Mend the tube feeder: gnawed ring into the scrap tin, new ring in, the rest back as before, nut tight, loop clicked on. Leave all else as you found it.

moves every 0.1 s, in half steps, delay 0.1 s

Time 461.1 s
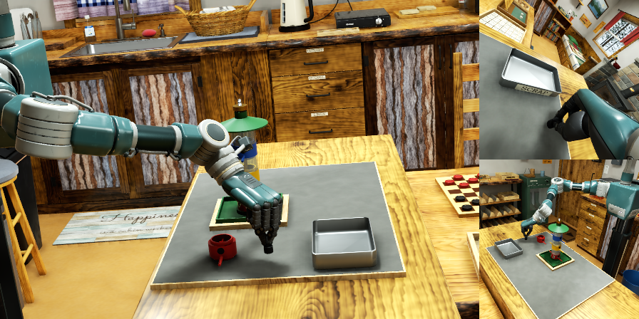C518 R502649588503599490583492445000t513543623i518547624m506545563r490543556l478542551e413575563

R499518502498502499500
Rt508518492
R497498503500500500500
hold
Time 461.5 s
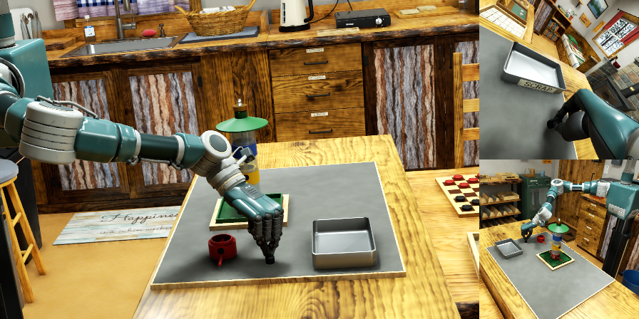C518 R502652588503599490582492444000t513543623i518548624m506545563r490543556l478542551e413576564

R498498501
hold
hold
Rt508515494i501489495
Rt506502500i499504501m500497510r500500501
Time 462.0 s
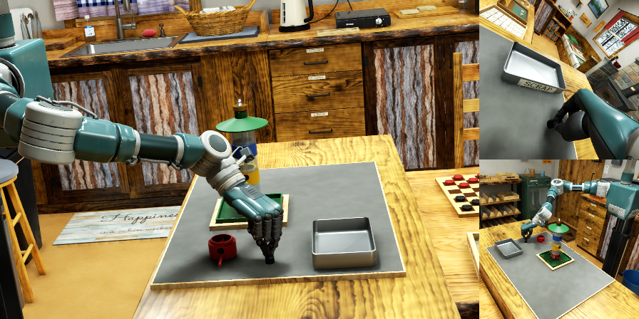C518 R502652588503599490583492444000t513543622i517548624m506545563r490543556l478542551e413576564

Rt502476505i500528505m499506539r500498502l501500501
Rt499455503i503548502m498540558r500499503
Rt500455500i504544499m500557548r500499505l501497505
Rt500467496i504524498m501548522r500499504l501498507
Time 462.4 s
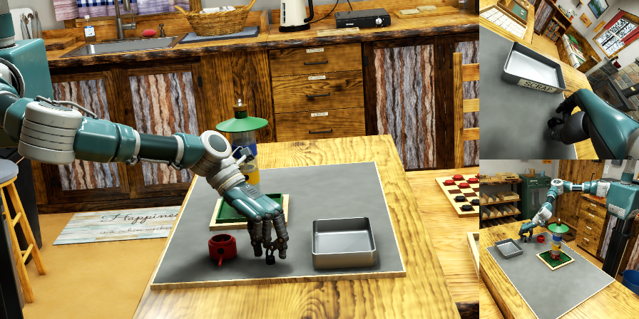C518 R502651588503599490583492444063t514505627i519592628m505575622r490542559l479541553e413576564

Rt501483496i505514496m501525503r500497505
Ri503508498m501514499r500498504l500500504
hold
hold
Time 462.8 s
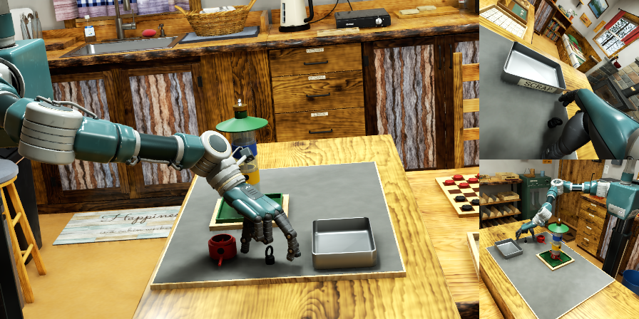C518 R502652588503599490583492444096t515489623i523606624m506605625r490539565l479539559e413576564

Rr500501501
Rr500501501
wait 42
R497480503t500507502i500498501m500497501
R496460507t500513501i500492501m500491500
